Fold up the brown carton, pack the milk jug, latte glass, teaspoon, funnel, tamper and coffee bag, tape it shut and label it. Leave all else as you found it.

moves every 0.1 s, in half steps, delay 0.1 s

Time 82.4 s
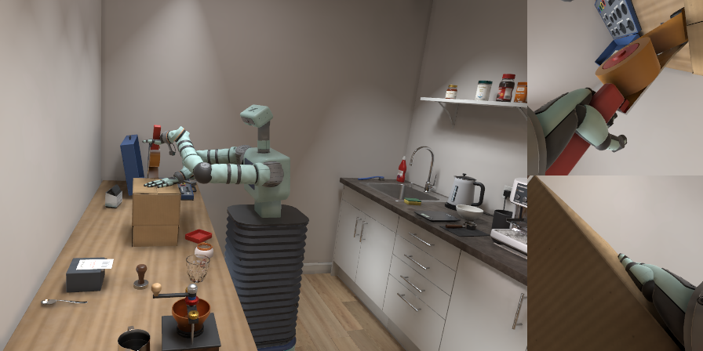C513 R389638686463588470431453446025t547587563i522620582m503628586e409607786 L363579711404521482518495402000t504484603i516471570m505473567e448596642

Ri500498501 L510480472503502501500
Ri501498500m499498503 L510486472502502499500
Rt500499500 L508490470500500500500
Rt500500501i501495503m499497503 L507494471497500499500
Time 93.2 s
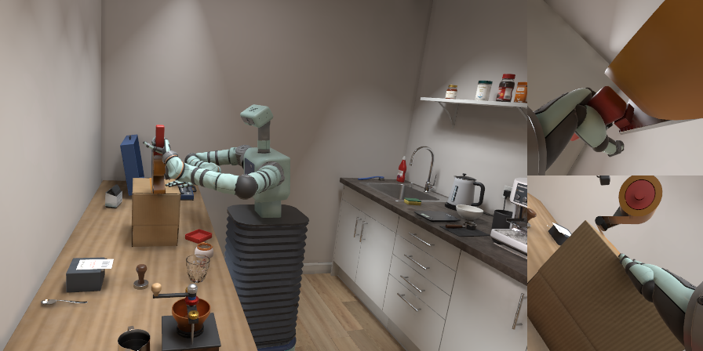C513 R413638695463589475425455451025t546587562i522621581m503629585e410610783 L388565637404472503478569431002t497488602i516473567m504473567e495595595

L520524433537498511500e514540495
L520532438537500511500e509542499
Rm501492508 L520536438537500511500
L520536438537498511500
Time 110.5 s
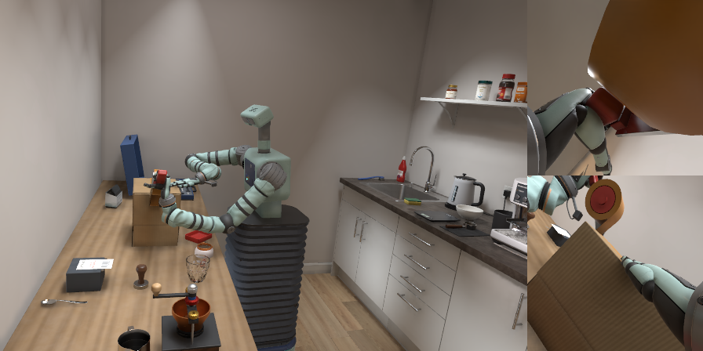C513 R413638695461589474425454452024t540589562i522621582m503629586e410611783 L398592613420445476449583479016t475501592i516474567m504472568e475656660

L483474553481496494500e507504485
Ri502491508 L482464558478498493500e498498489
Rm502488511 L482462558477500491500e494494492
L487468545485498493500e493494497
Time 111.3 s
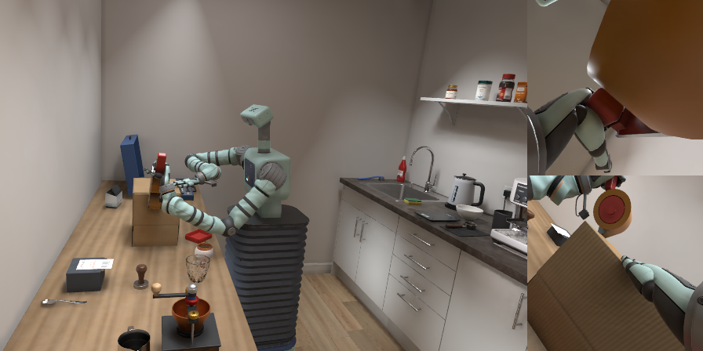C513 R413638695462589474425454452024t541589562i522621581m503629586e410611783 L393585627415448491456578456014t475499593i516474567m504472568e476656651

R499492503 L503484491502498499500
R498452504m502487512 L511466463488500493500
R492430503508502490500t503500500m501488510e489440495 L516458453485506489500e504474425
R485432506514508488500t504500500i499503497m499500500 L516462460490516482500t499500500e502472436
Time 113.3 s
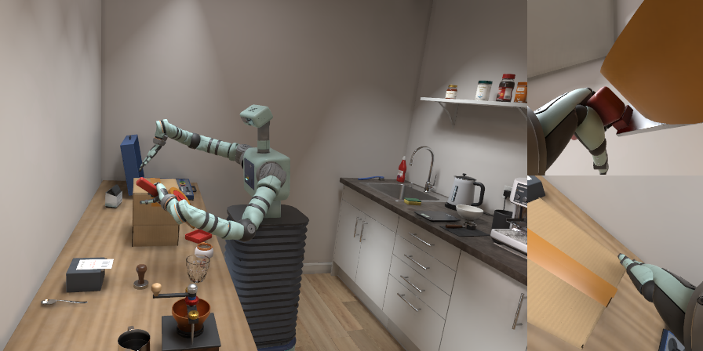C513 R377609718545589495411543484025t547587563i522621581m504629586e410582788 L398614605415538537521588458014t471500590i515474567m504473567e496642611

R483516553482514474500t499500500 L504548485504492463500
R487526552479514476500 L505548487504490463500
R492530552478514479500t498501500 L504550488502488464500
R495534549476516480500t499500500e511548544 L504548488502488464500
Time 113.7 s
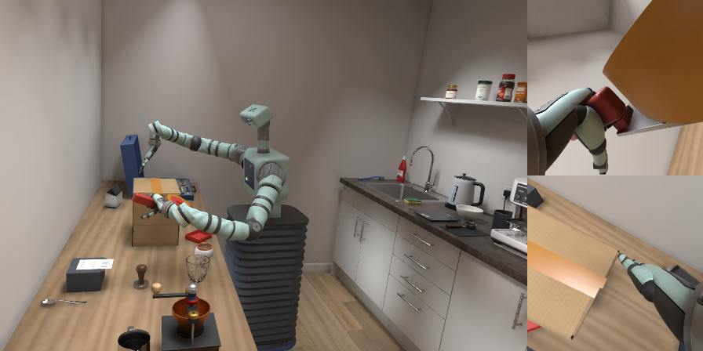C513 R373615729561575476421560485025t547587562i522621581m504629586e411588799 L399628600427560532549579463013t471499590i515474567m504473566e503640607

R497536546475514481500t501500500 L504548488502486464500
R499536544473514482500t501500500 L504548488500484464500t499500499
R500526536479512488500 L503546491498486465500t498501498
R501510519 L502542492495488465500t498502498
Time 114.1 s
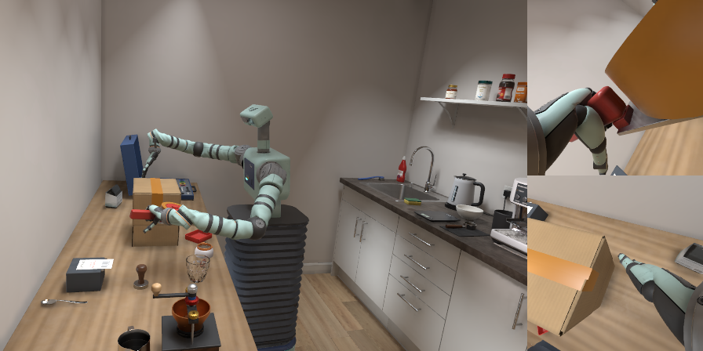C513 R372622738567560456428567482025t547587562i522621581m504629586e415598810 L399641597442577525571564470014t470500589i515474567m504473566e507636603

R502500503499500498500 L502536492491492465500t499502498
L502532492488496465500t498501498
L500528493486498466500
L501524497486500466500
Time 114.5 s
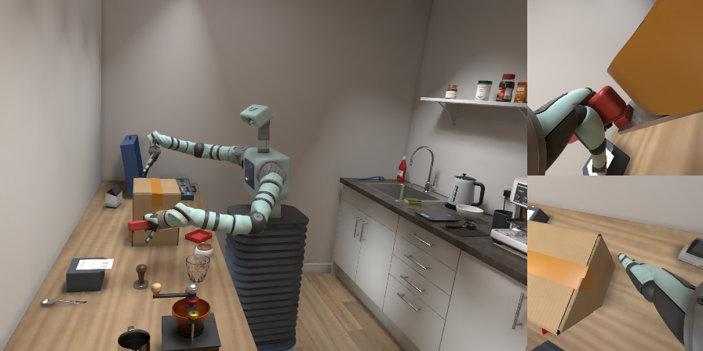C513 R372622738567560456428567482025t547587562i522621581m504629586e415598810 L399651595462591516586541469016t469502587i515474567m504473566e504629600

L500522500485500464500
L500522500485498464500
L499520498487496467500
L499516498489496474500
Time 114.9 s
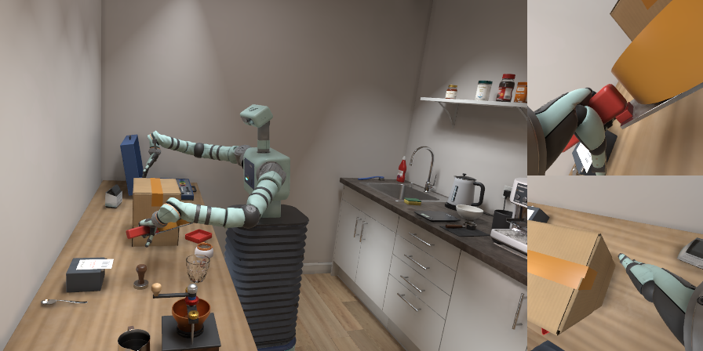C513 R372622738567560456428567482025t547587562i522621581m504629586e415598810 L399657594487599505593514467016t469503587i515473568m504474565e497622599

L502510499491498480500
L503506501494500485500
L502500503499500491500
hold
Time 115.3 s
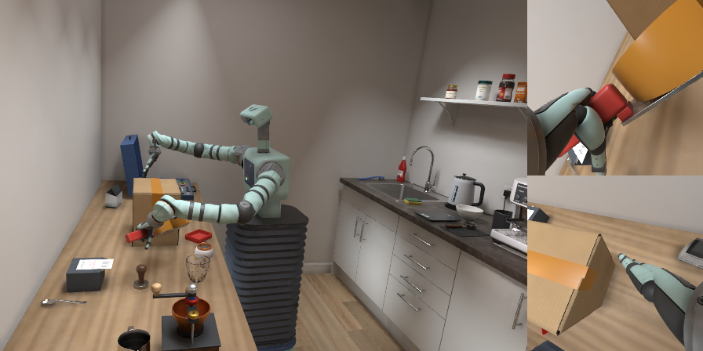C513 R372622738567560456428567481025t547587562i522621581m504629586e415598810 L400660593498600499595501467016t469503587i515473568m504474565e493620600

hold
L502528499502484499500
L499560496502470499500
L499568498502478499500
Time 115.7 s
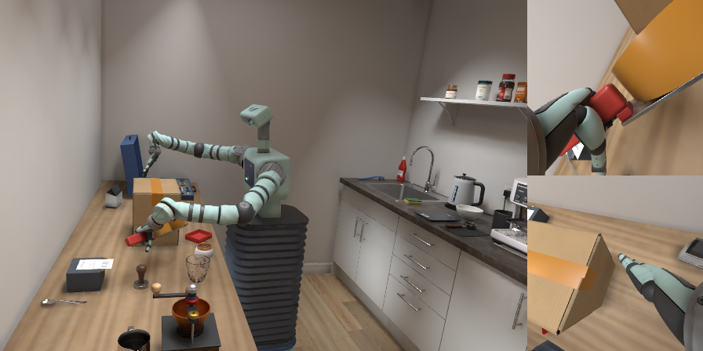C513 R372622738567560456428567482025t547587562i522621581m504629586e415598810 L399668592499600499598500478016t469503587i515473568m504474565e494623601

L500564500
R502496503 L501554502
L504540502
L504532502
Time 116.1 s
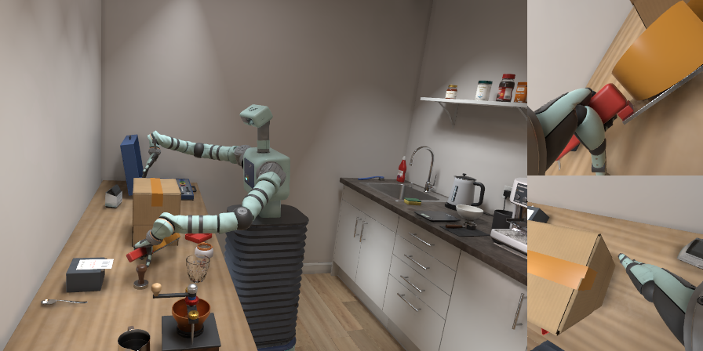C513 R372622738567560456428567482025t547587562i522621581m504629586e415598810 L399681592500600498598500482016t469503587i515473568m504474565e492629604

L502526503
L502514503
hold
hold
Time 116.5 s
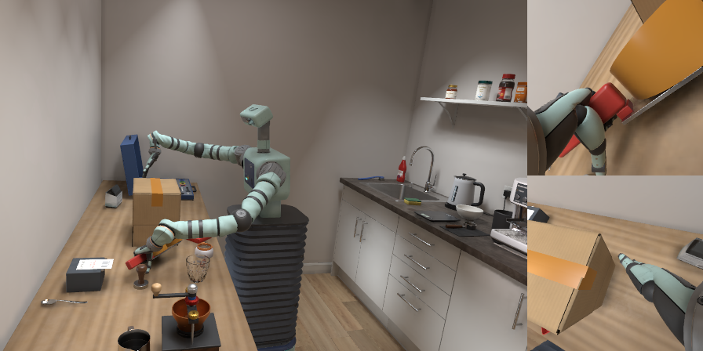C513 R372622738567560456428567481025t547587562i522621581m504629586e415598810 L399685592499600499598501482017t469503587i516473568m504474566e491631606

hold
L503500501497500499500i500500497m500500496
Li500501500m500501500
L502496503t500501499i500499500m500499500
L502496503t500502499i500499500m500498500
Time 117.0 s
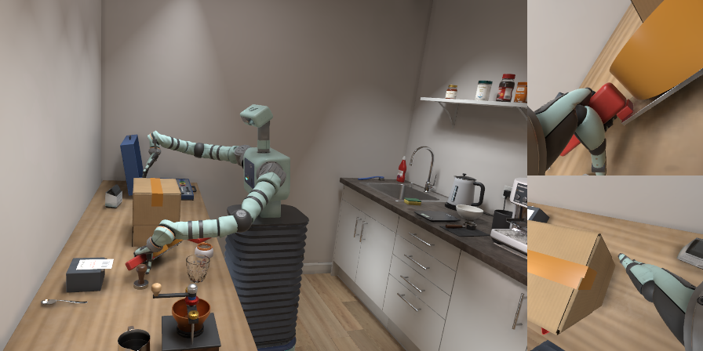C513 R372622738567560456428567481025t547587562i522621581m504629586e415598810 L399685592499600499598501482016t469503587i516473569m504474567e492631606

Lt500503499i500498500
Lt502504501i501498503m500497502
Lt520505512i503483525m500487520
Lt527503515i503460533m499466531
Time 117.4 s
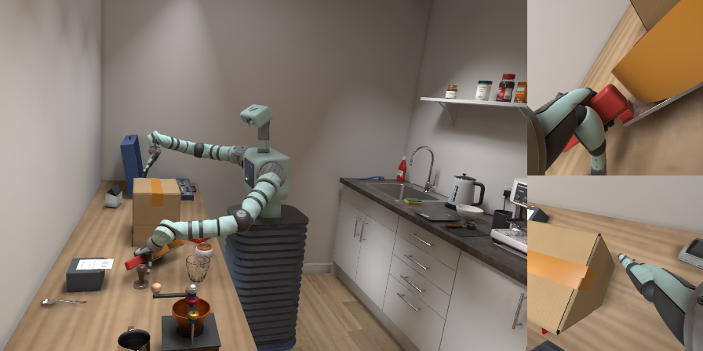C513 R372622738567560456428567481025t547587562i522621581m504629586e415598810 L399686592499600498598501481022t469505587i516470572m504472570e492631606

Lt525499512i501459526m500455528
Lt517497507i500479509m500459515
Lt509496503i499499500m499473504
Lt506496501i500504499m499490500
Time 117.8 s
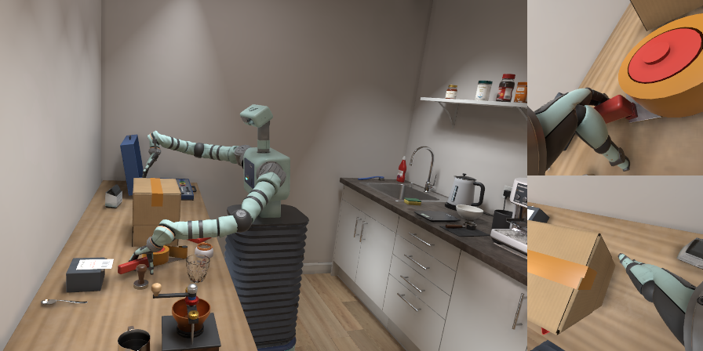C513 R372622738567560456428567481025t547587562i522621581m504629586e415598810 L399686592499600498598500482065t497507602i518432605m504428604e492631606

Lt507495501i500497500m499504500
Lt508496501i500493501m500509500
Lt506496501i500493501
Lt505495501i500494501m500503501
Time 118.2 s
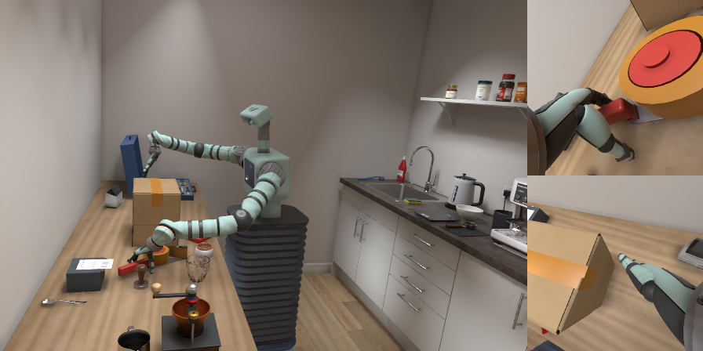C513 R372622738567560456428567481025t547587562i522621581m504629586e415598810 L399685592499600498598500482061t508501604i518430605m503425604e492631606

Lm500500501
Lt503498500i500497500m500499500
Lm500499500
L502496499m500499500
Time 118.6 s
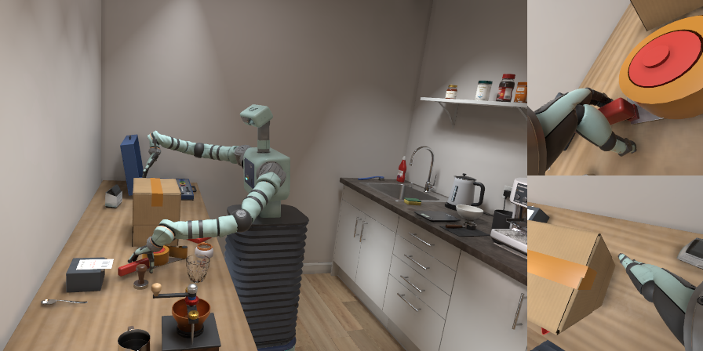C513 R372622738567560456428567481025t547587562i522621581m504629586e415598810 L399685592499600498598500482059t512497604i518425605m503425605e492631606

hold
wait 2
Rt508494503i499496504m500498502
Rt519474517i498488512m500491509
Rt513448532i496476519m500481514
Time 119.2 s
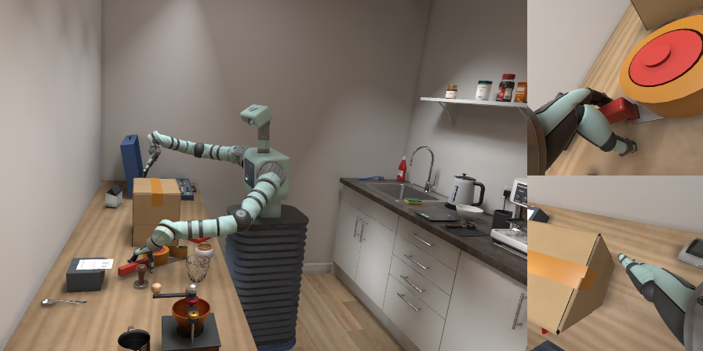C513 R372622738567560456428567481026t551584564i522618584m504628587e415598810 L399685592499600498598500482060t512497604i518425605m503425605e491631606

Rt485428539i497475518m500471516
Rt453426527i498483510m500475510
Rt453448511i499489505m500483505
Rm500490502
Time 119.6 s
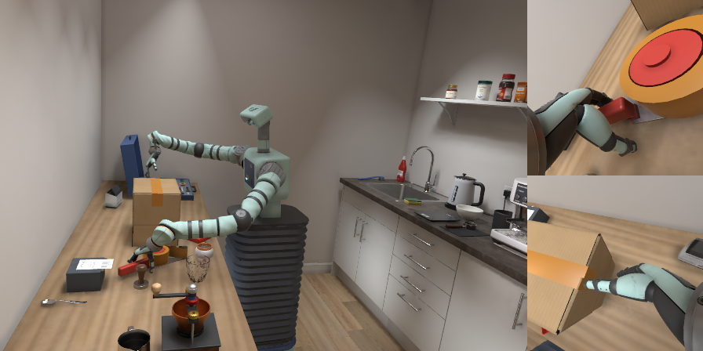C513 R372622738567560456428567481075t535507606i518592603m504598604e415598810 L399685592499600498598500482060t512497604i518425605m503425605e491631606

Rt491488497m500494501
Rt495495499 L501492502t500502500i499497500m500497500
L501468502t500507500i499492500m500492500
Rt497500500 L502442503t500512499i500491500m500487500
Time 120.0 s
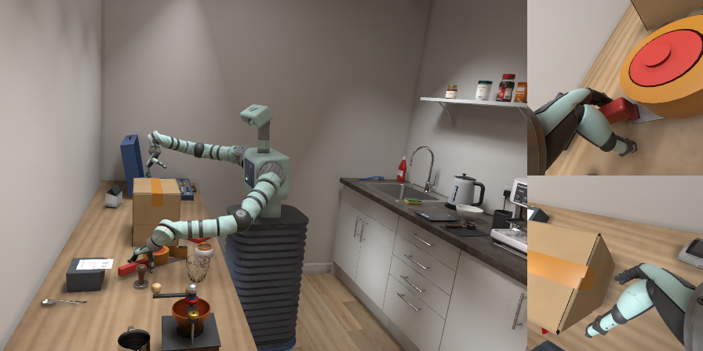C513 R372622738567560456428567481081t515489603i518587605m504590605e415598810 L399684592500600498598500482062t512498604i518423605m503423605e492630605

L502428503t500511499i500489499m500489500
L503424505502500499500m500493500e501462480
L502434511508496494500
L498446518515492490500
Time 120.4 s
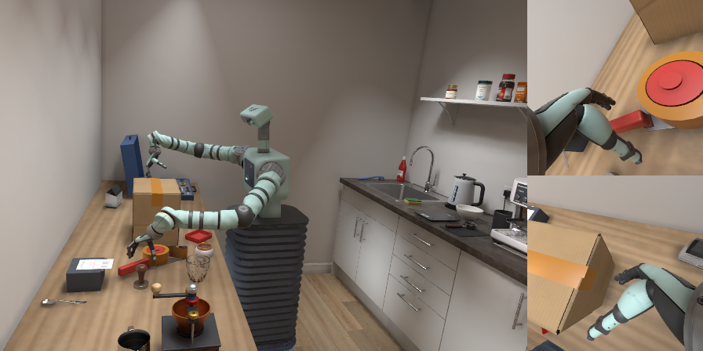C513 R372622738567560456428567481081t513490603i518587605m504590605e415598810 L399669593500600499598500482081t512510603i518411604m503411605e493622601

L495462525521488485500
L496478529526484482500
L497482534526484482500
L498482533525484480500
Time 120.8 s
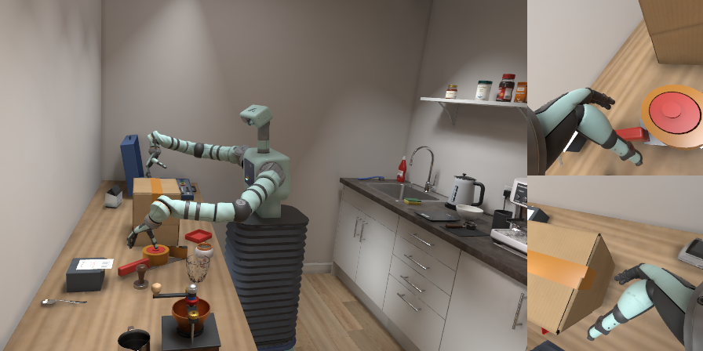C513 R372622738567560456428567481081t513490603i518587605m504590605e415598810 L398662599511598517599490492081t512511603i518411604m503410605e487618602

L497482534524484479500
L496482537521484478500
L498484536520484476500
L496484537520484476500
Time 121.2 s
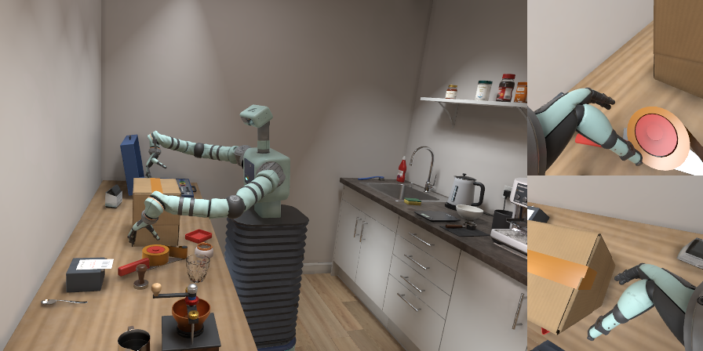C513 R372622738567560456428567481081t513490603i518587605m504590605e415598810 L397659606522591535597477500081t512511603i518411604m503410605e483616604

L497482538519484478500
L497482538517482476500
L497482538516482474500
L498482540516484474500
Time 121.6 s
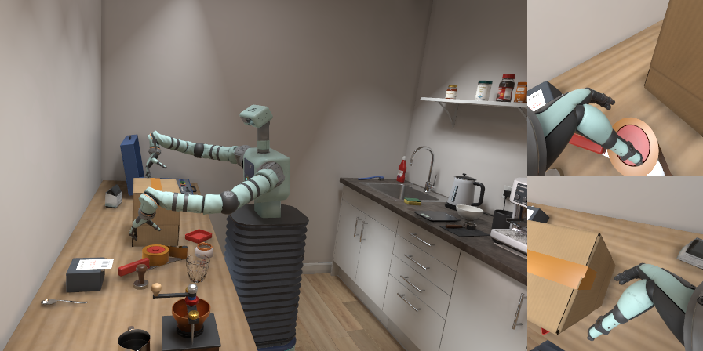C513 R372622738567560456428567481081t513490603i518587605m504590605e415598810 L396656616533578553590456508081t512511603i518411604m503410605e474613608

L499482542515482473500
R502502499 L498480543512482472500
R494528487502500492500 L498480543510484472500
R486554476506500481500 L499482544510484472500
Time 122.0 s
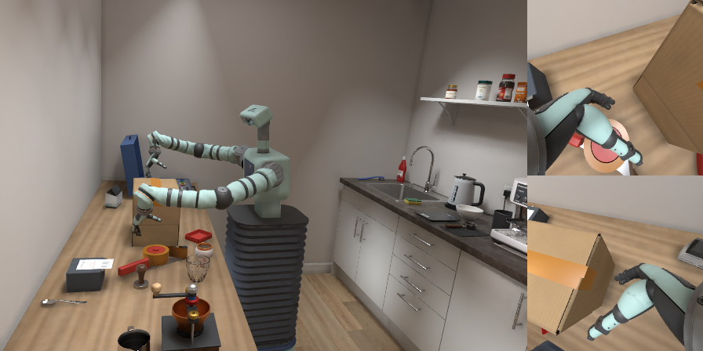C513 R371624738568559456429568482081t513490603i518587605m504590605e414600808 L395652625540564566577437514081t512511603i518411604m503410605e468610613

R480564470507500478500 L496482544508482470500
R480564470507500478500 L496480544507482471500
R485558474506502481500 L499482542504484473500
R490546478506502484500 L502484535501486477500
